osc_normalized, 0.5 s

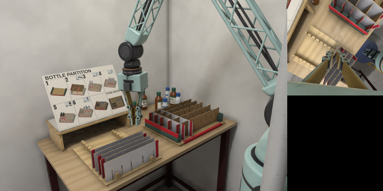R 624 177 163, 0 -1 -100, -91 -42 1, 12. Camera -199 757 620, 75 -58 -31, -62 -78 -4

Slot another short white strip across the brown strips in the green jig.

[-0.028, 0.554, -0.036, -0.008, 0.001, -0.556, 0.86]
